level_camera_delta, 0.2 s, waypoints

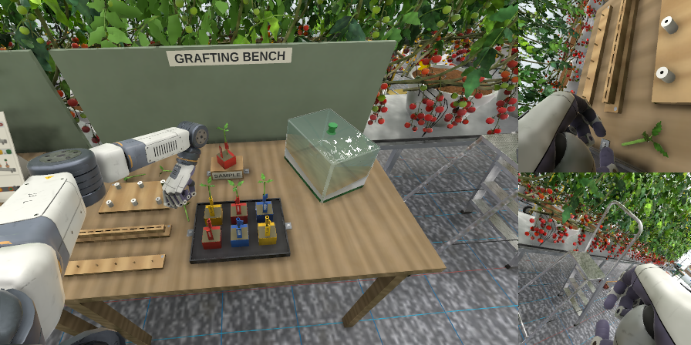R 516 323 271, 29 92 27, 67 -40 63, 5, tips 17 32 106, 18 62 108, 7 43 74, -10 40 66, -22 39 60. L -232 603 465, 21 96 -18, 67 -1 74, 6, tips 17 -32 106, 18 -62 107, 6 -43 74, -10 -40 66, -22 -39 60. Base. Head 19 45. Camera 664, 0 71 71, 100 0 0

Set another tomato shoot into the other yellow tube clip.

R500500500500500500501t500500500i501500500m500500500r500500500l500500500 L501511498500500500500t500500500i500500500m500500500r500501500l500500499 B500500500
